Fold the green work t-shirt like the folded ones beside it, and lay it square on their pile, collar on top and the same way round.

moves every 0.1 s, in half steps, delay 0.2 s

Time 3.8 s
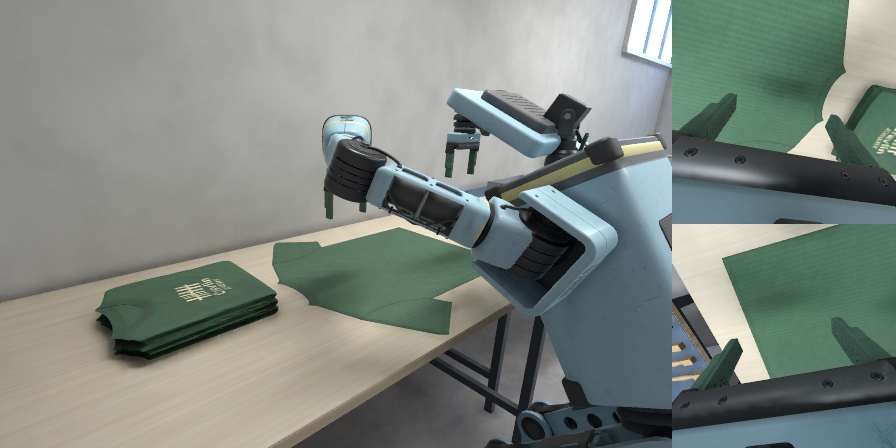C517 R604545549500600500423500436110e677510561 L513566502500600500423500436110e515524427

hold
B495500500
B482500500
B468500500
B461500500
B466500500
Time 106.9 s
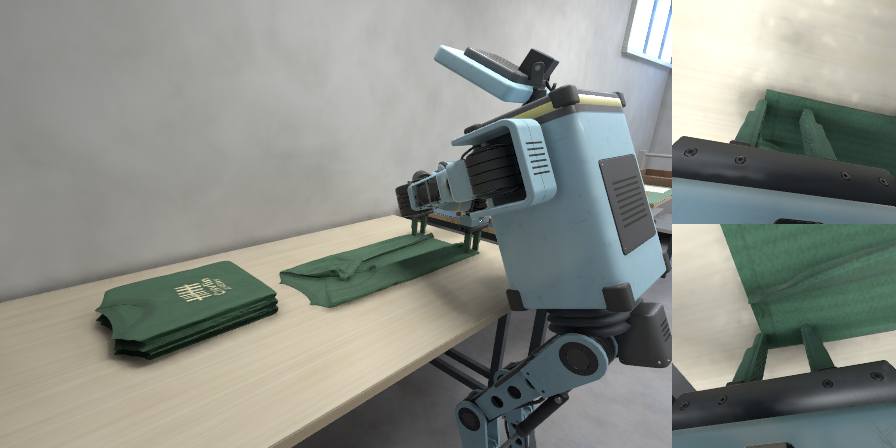C517 R590616614500600500423500437042e666547611 L627616570501600500423500437042e564559526

hold
R500502500
R500504500 L500504500
R500506500 L500506500
R500506500 L500506500
R500508500 L500504500
R500508500 L500506500
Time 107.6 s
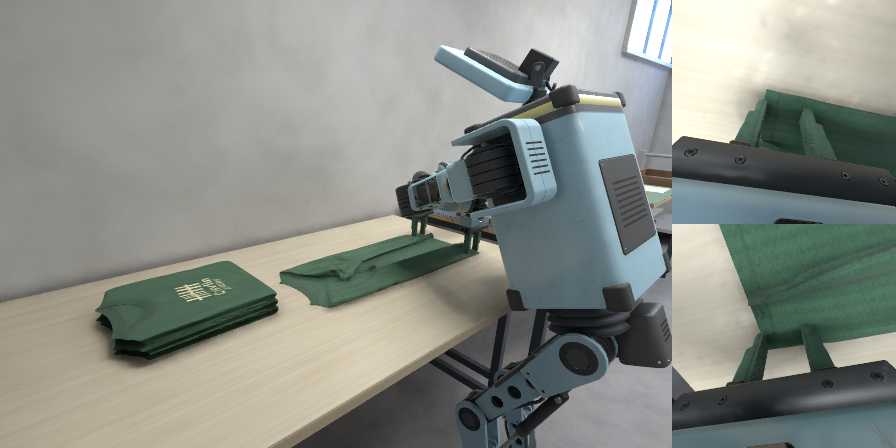C517 R590616614500600500423500437042e666547611 L627616570501600500423500437042e564560526

hold
R502506500
L500504500
R500506502
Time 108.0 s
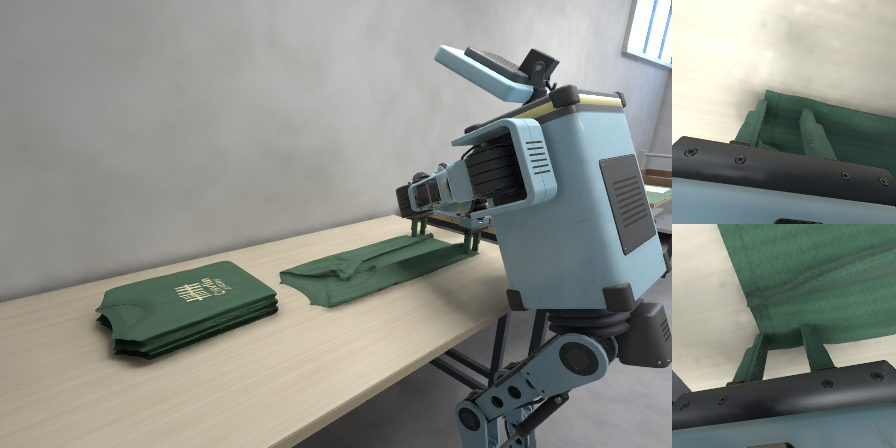C517 R590617614500600500423500437042e666547611 L627617570501600500423500437042e564560525

R500506502500500500500
L500504500
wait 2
R500506500
L498506498
R498506498500500500492 L496506496500500500492
R496506496 L496504496
R496506496500500500495 L496504496500500500492
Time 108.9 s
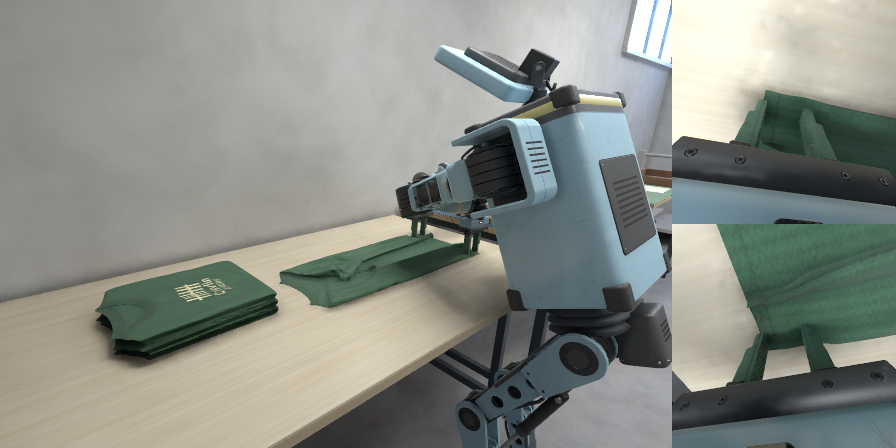C517 R590617614500600500423500437040e666548611 L627617569501600500423500437042e564560525

R496506496 L494506497
R496506496500500500494 L494506497500500500496
R495508494 L494504497
R496506496500500500494 L494506497500500500493
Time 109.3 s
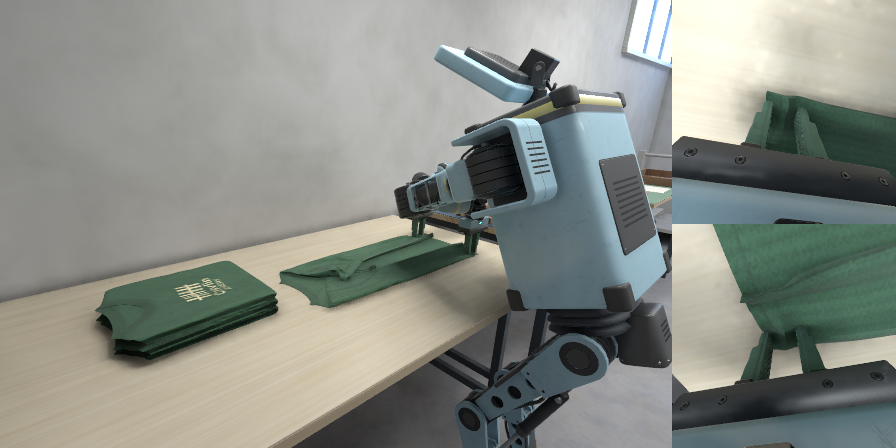C517 R589617613499600500423500437024e665548611 L626617569501600500422501437025e563560525

R496506496 L494506497
R496508496500500498495 L494504497500500500495
R496506496 L494506497
R496506496500500500495 L494506497500500502495
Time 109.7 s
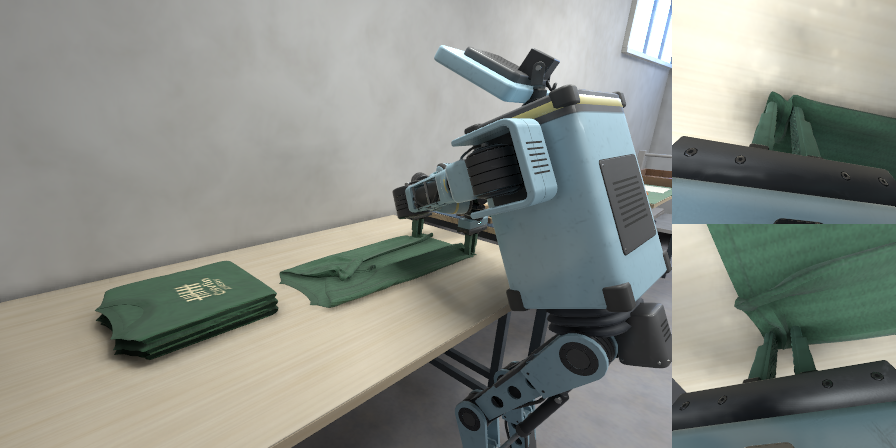C517 R588617612499600501423500437014e665548610 L625617568501600500422501437014e562561524

R496508496 L494506497
R496508496498500500495 L494506497500500500495
hold
hold
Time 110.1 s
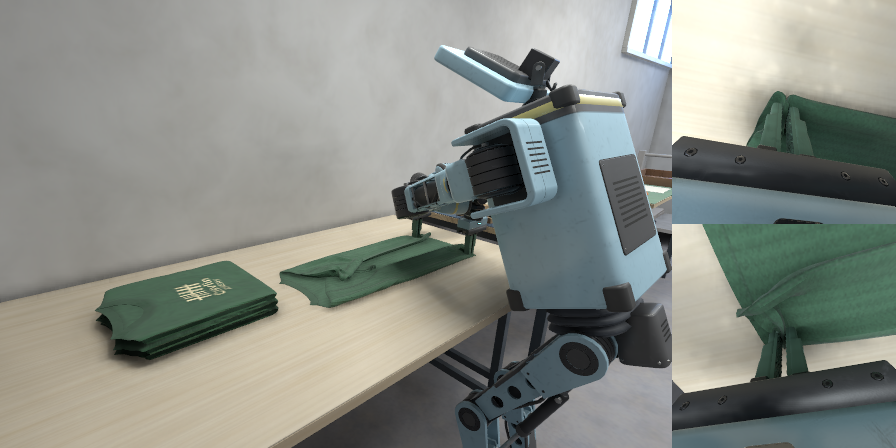C517 R587617612499600501423500437004e663548610 L624617567500600501422500437005e561561524

R500506500
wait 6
R500504498 L498502498
R498498498 L496498498
R496492496 L494492497
R493486495 L494486497
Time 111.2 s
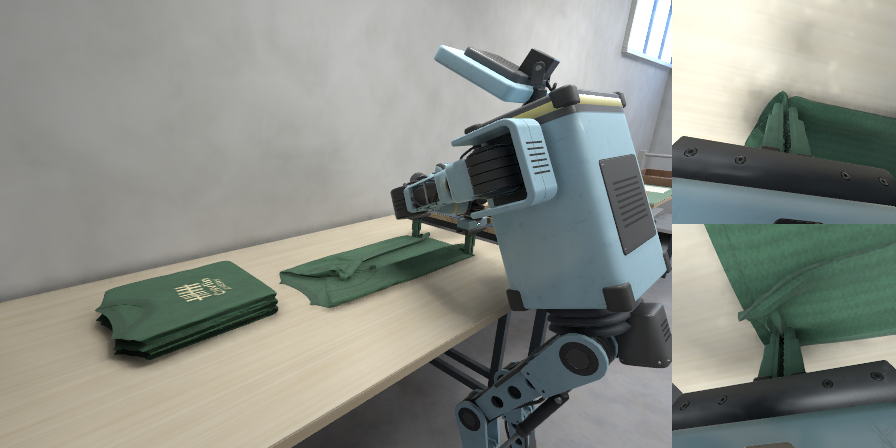C517 R587617611500600500423500437003e663548610 L624617567501600501422501437004e560561524

R491482495 L493480495
R489478493 L491478491498498502500
R487474489 L487476489
R485472487 L487472487
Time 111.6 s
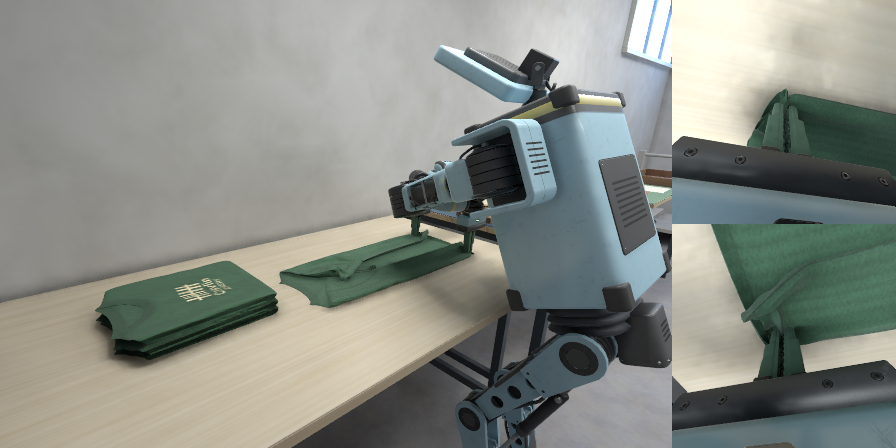C517 R586614610500600500423500437003e662547610 L622614566500600500422500437004e559560523

R483470487 L485470485
R479470486 L480470484
R476470482 L478470480
R474468480 L476468478
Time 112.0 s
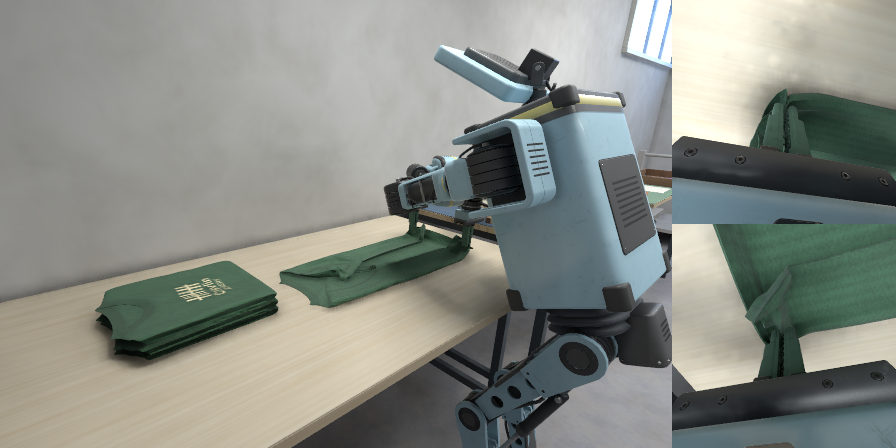C517 R582608608500600500423500437003e660544610 L619607563499600500423500436004e555557523

R474468478 L474470478
R474472478 L474472478e469482489
R472474480 L474474478
R476478482 L476476480
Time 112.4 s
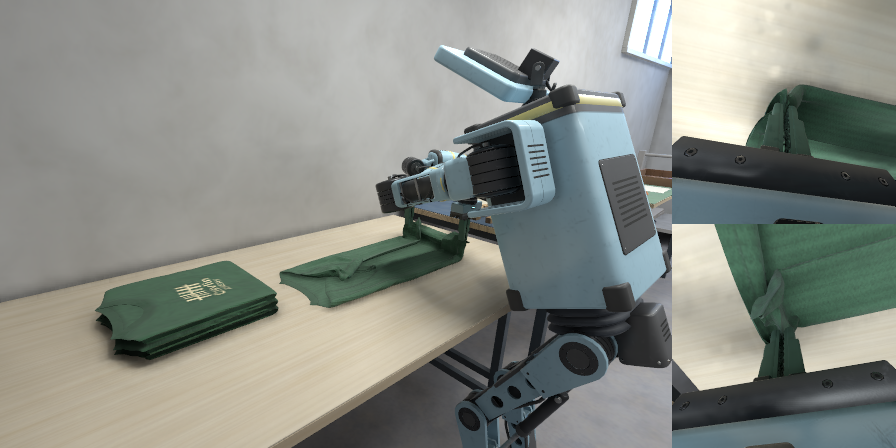C517 R577601603500600500423500437003e655541608 L613601558500600500423500436004e549555520

R480482484 L482482484e479486492
R485486489 L487486489e484480495
R491492495 L491492493e490486497
R498498498 L498498498
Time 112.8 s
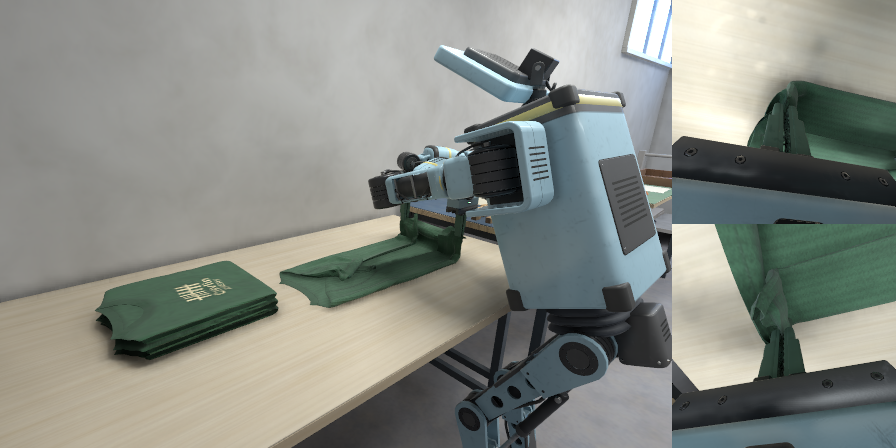C517 R572596599500600500423500437003e649539606 L609596554499600500423500436004e543552518

hold
hold
hold
hold
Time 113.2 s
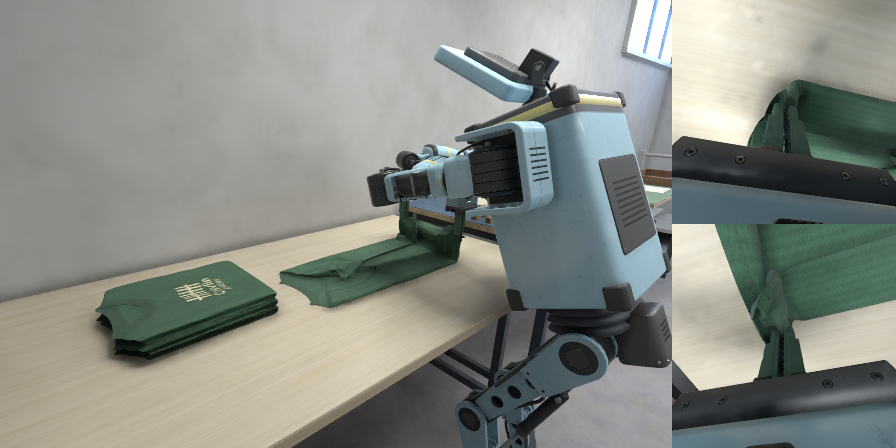C517 R571595599500600500423500437003e648538606 L608595554499600500423499436004e542550518

R498494498 L498494496
R494486497 L493486495
R491478493 L491480493e488482497
R491476493502500498500 L491478493e486472497
R489476493 L491476493e486470497
R489476493500500500500 L491478491498500498500e486472497
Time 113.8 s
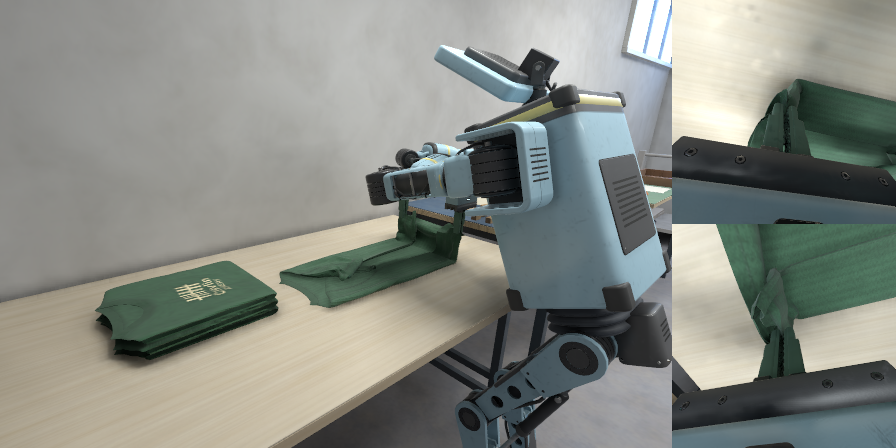C517 R570593598500600500423500437003e647537605 L607593553500600500423500436004e541548517

R491480493 L491480493
R493484495 L493484495
R496490498 L496490496
hold
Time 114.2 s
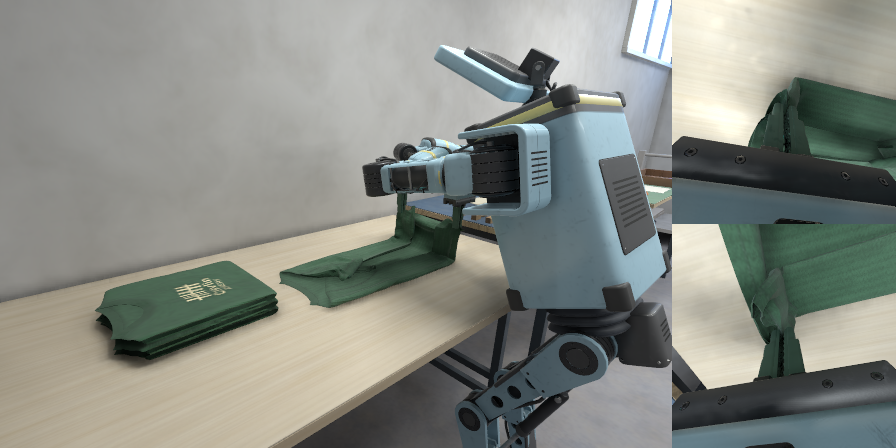C517 R568588597500600500423501437003e645534604 L605588551500600499423500437004e538542517

R500500500
hold
hold
B500502500
B500506500
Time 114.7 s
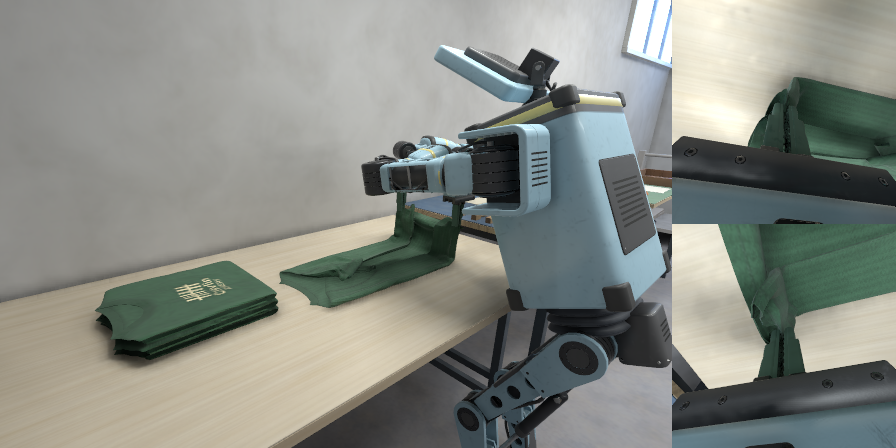C517 R568586596500600500423501437003e644533604 L605586551500600499423500436004e537542517

B500510500
B500513500
B500517500
B500520500
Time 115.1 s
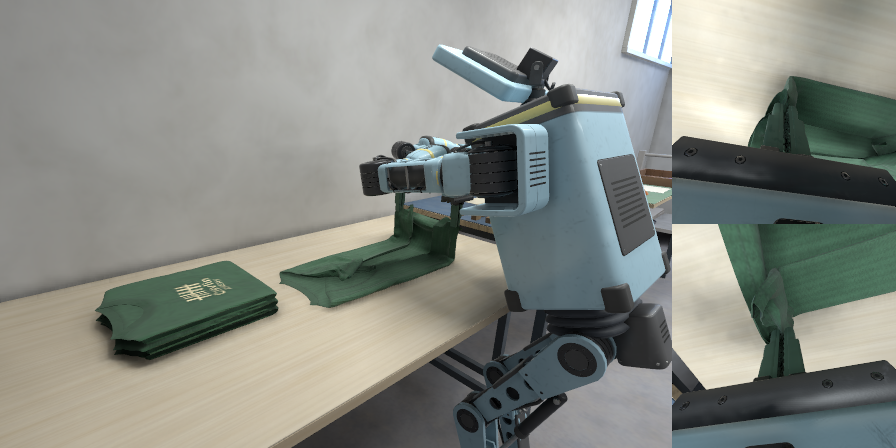C517 R565587594500600500423500437003e642533603 L603586549500600499423500437004e535542515

B500523500
B500526500
B500529500
B500532500
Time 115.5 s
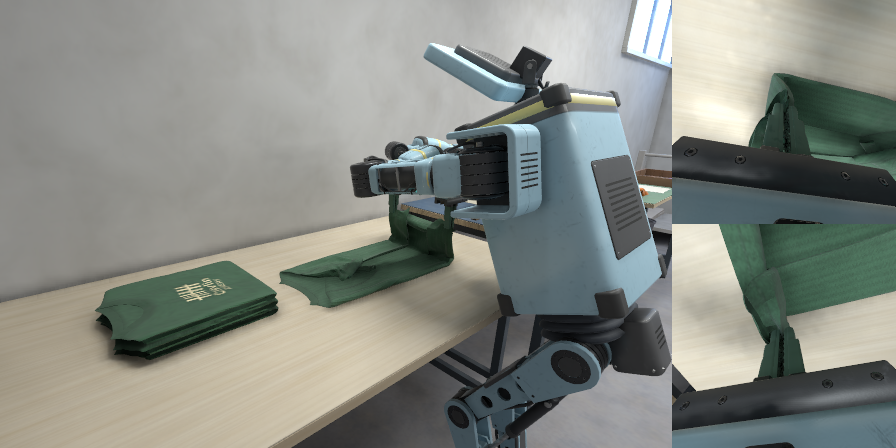C517 R558587589500600500423500437003e636534597 L595586543500600499423500437004e529542510

B500534500
B500535500
B500537500
B499538500
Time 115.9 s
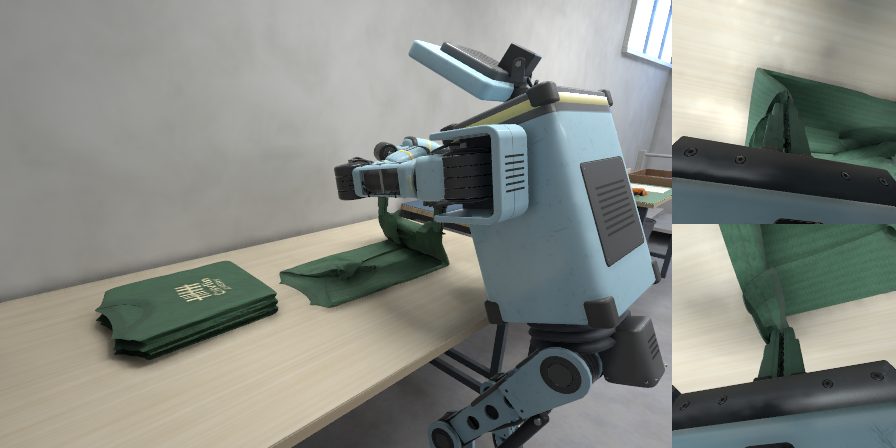C517 R549587581500600500423501437003e625533589 L586586535500600499423500437004e518542501

B499538501
B500538501
B500538500
B500537500
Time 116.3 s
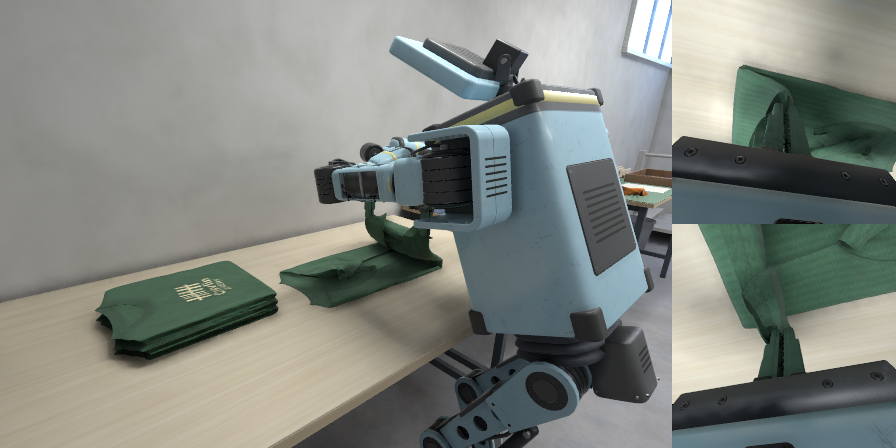C517 R534586569500600500423501436003e613534578 L571586523500600499423500436004e506542490

B500537500
B500535500
B500533500
B500531500
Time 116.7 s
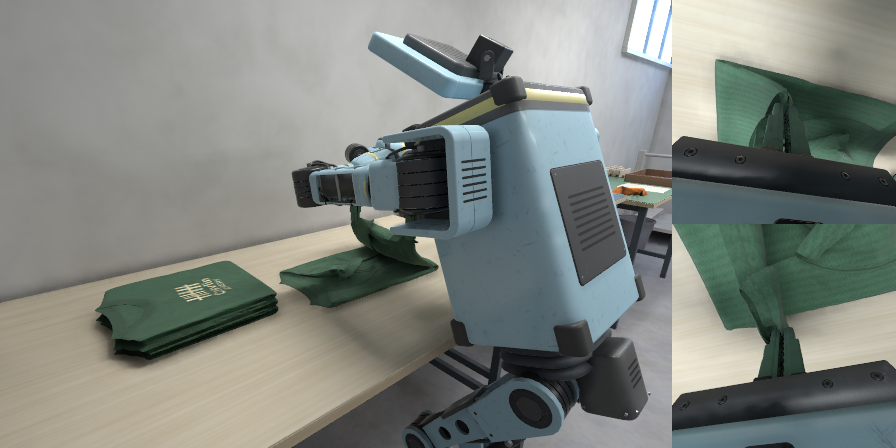C517 R522587558500600500423501436003e600533568 L559586513500600499423500436004e493542480

B500528500
B500525500
B500523500
B500520500
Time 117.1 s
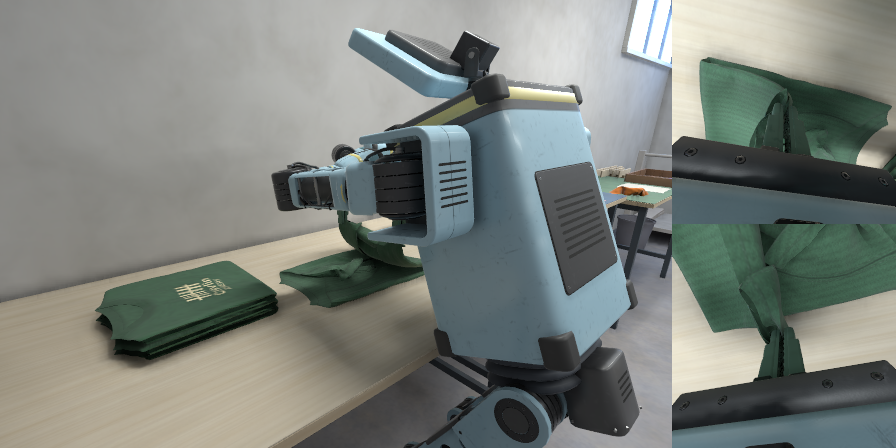C517 R511587550501600501423501436003e589533559 L549586504500600499423500436004e482542471

B500516500
B500512500
B500508500
B500504500
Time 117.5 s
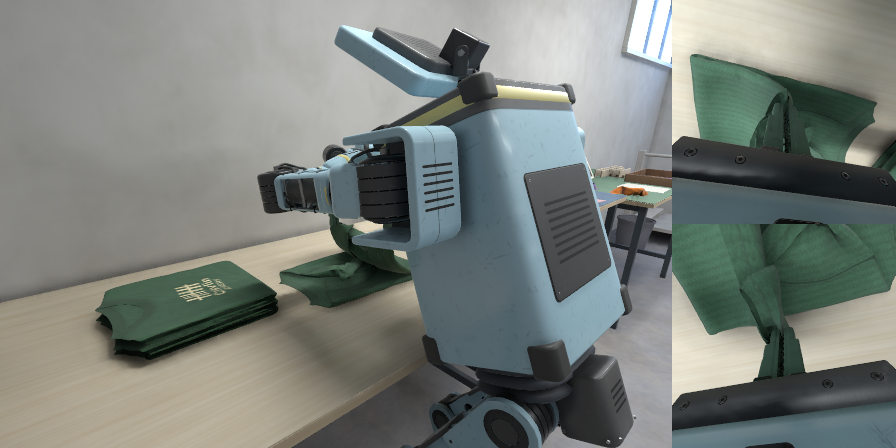C517 R505587545501600501423501436003e582533553 L542586499500600499423500436004e475542466

hold
hold
hold
hold
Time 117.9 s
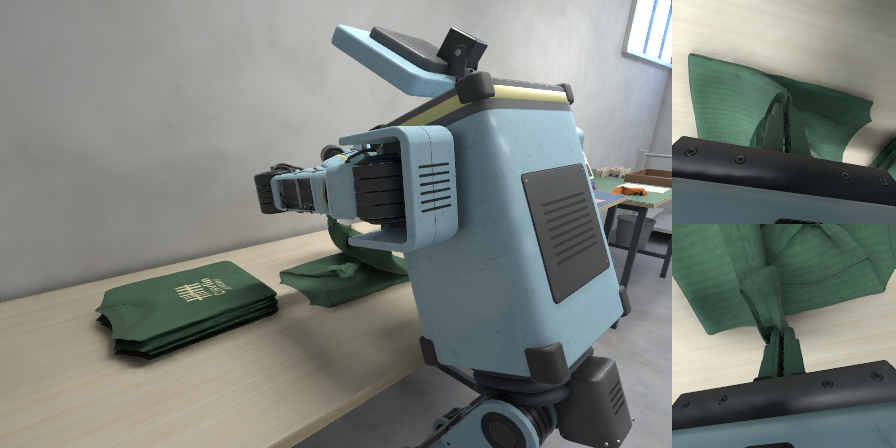C517 R504587544500600500423501436003e580533552 L541586498500600499423500436004e474542464

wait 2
R496504496 L496504496
R489506493 L491506493
R485510489 L485510489
R485512487 L483512487
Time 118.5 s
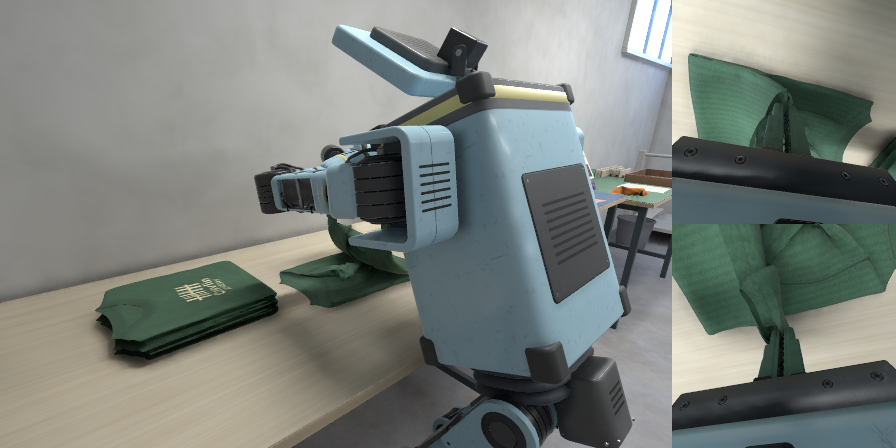C517 R504587544500600500423501436003e580534552 L541586498500600499423500436004e473542464

R483516485 L480514484
R478516484 L480516484
R476518480 L478518482
R474520480 L476520480
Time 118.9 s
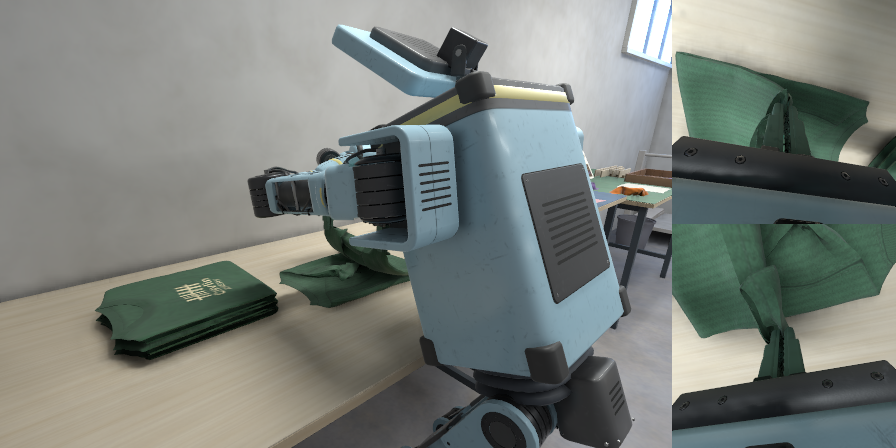C517 R501589541500600500423501436003e577535549 L538589496500600499423500436004e470544461

R472522480500500502500 L472524478
R472524478 L472526476
R472526476 L472526476
R470528475 L470526477
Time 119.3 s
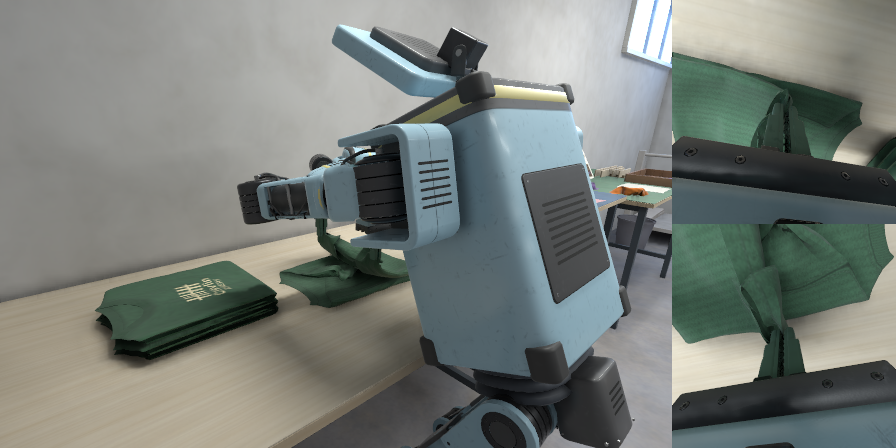C517 R495594537500600500423500437003e571537545 L532594491500600499423500436004e465546455

R470528477 L470526477
R470528477 L470528477502500500500
R472528476 L472528476
R474526478 L474528478
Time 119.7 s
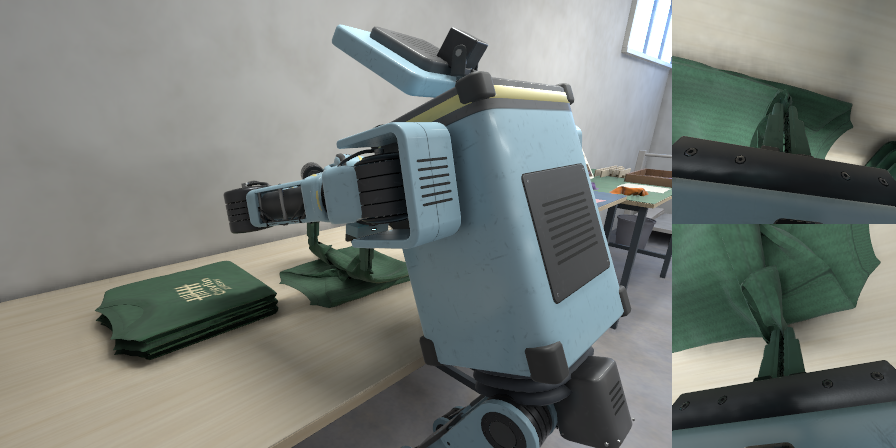C517 R488600531500600500423500437003e565540539 L526600486500600499423500436004e460549447

R474526480 L474526480
R476526480 L476524480e483502469
R478522482 L478522482
R481520486 L480520484
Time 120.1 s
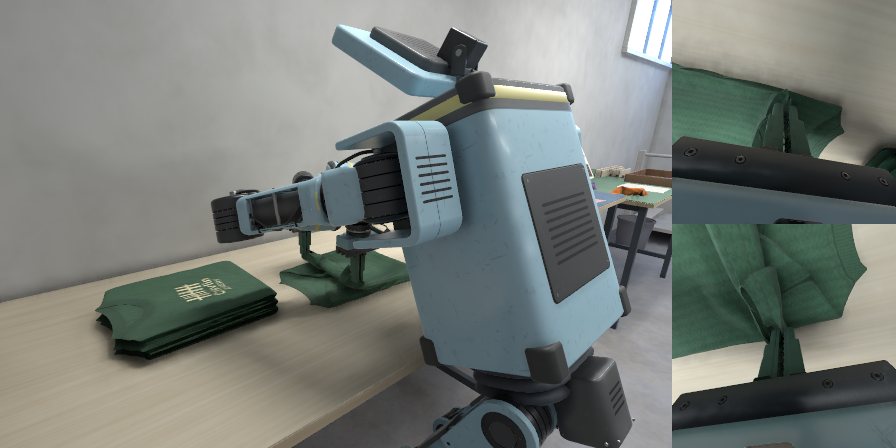C517 R482606527500600500423500437003e559542532 L520606481500600500423500437004e456552439

R483516487 L483518487
R487514489 L487514489
R493508493 L493508493
R498504498
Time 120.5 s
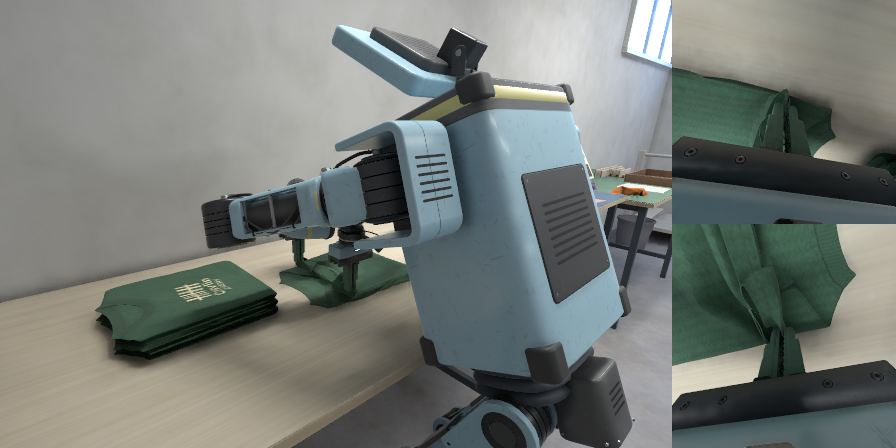C517 R478610523500600500423500437003e555544525 L515610477500600500423500437004e453553433

hold
hold
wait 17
R494500497496500502500 L496502496496500504500
R489502493493500507500 L489502493495500507500
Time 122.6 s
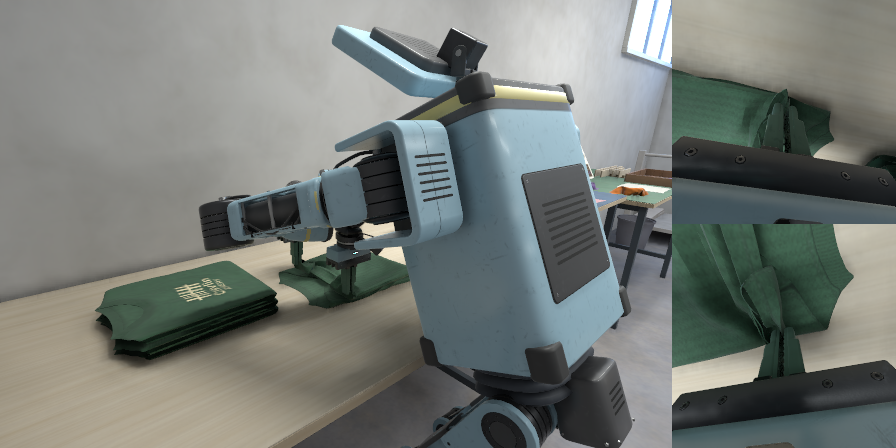C517 R477611522500600500423500437003e554545523 L514611476500600500423500437004e453553432

R485504487491500511500 L485504489491500511500
R483504485489500513500 L483504487489500513500
R481504486489500515500 L483504485489500513500
R481504486487500515500 L480504484487500515500
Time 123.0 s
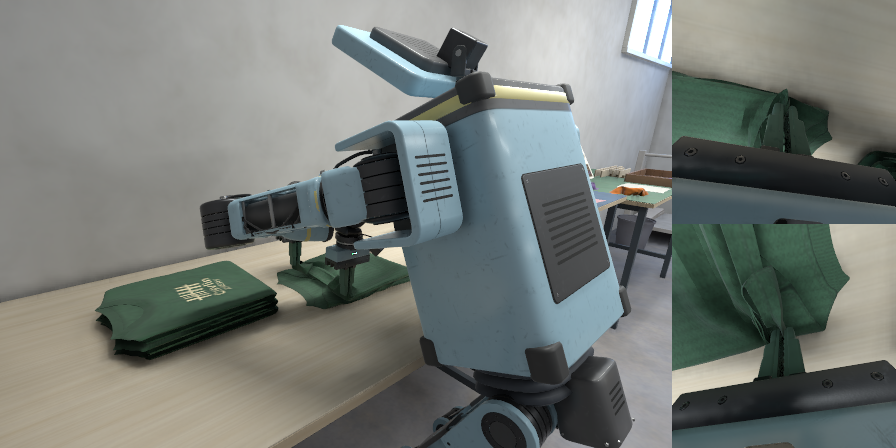C517 R475612521496600496423494437003e554546524 L512612475495600496423494437004e453553433

R480504484487500515500 L480504484487500515500
R481504486489500515500 L483504485489500515500
R483502487491500511500 L485504487491500511500
R487502491493500509500 L489502491493500509500
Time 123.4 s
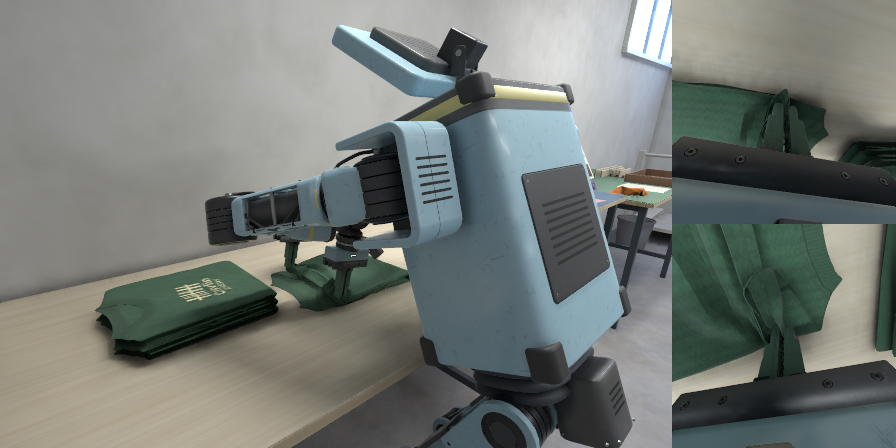C517 R472612518486598488424482438003e556548526 L509612472486598489424482438004e454552436

R493502495 L493502495
L498502498498500502500
hold
hold
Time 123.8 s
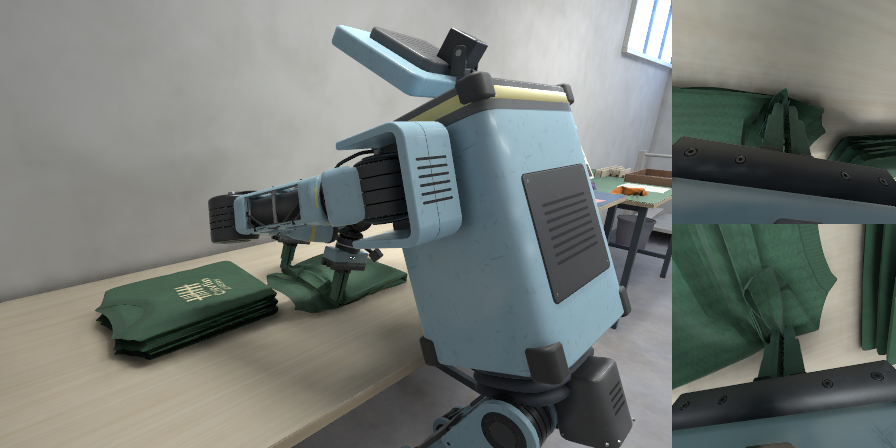C517 R469613515479596483425473439003e557550526 L506613470479596483426473439004e455552437

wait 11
R498500498500500500510 L500498496500500500510
R496500496500498500521 L498496496500500498520
R496498496 L498494496
R498494498500500500509 L498494496500500500508
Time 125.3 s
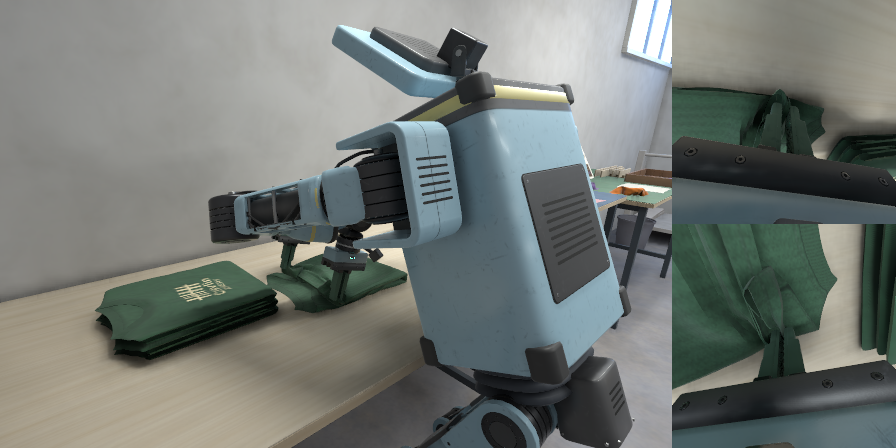C517 R469613516479596483425473439003e557550526 L506613470478596483426472439008e455552437

R496488498 L496488496500500500500
R496484496502500498500 L494482499502500498500
R498478496 L496478498504500496500
R500476500502500498504 L500476500504500496505e493482495
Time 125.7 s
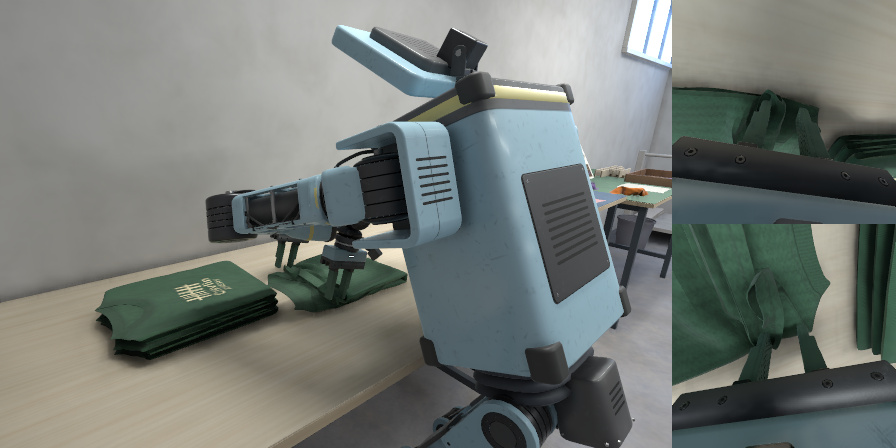C517 R468611515479596483426473439032e556549525 L506611469479596483425473439032e454551436

R502474504504500496500 L504476502e496480502
R504474504504500496503 L504474504502500498503
R505476506 L505476506502500496500
R507480507502500496500 L507480505504500496500
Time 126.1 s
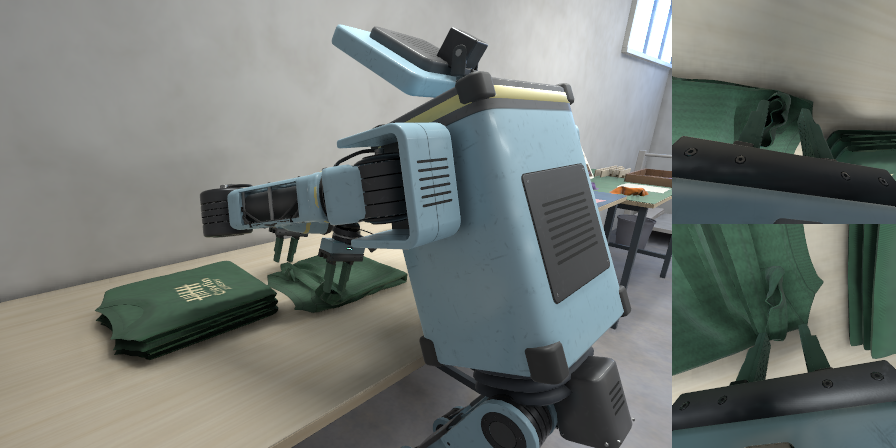C517 R468606515482597485425476438036e555545525 L505606469482597485425476439037e452547435

R513484511503500494500 L513484509504500496500
R519488514505500493500 L520488516505500493500
R530490523505500493500 L530490525505500493500
R541490532505500493504 L541490532505500493503
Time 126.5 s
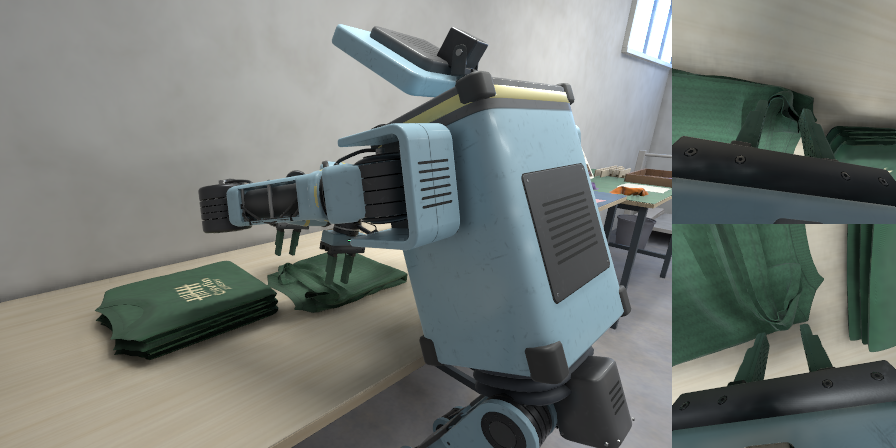C517 R470601516485598487424480438039e555542526 L507601470485598487424480438040e452545435

R550492542505500493500 L550492540505500493500
R556494547507500491500 L556494545505500491500
R558496547507500491500 L558496547505500491500
R556498547505500491500 L558498547507500491500
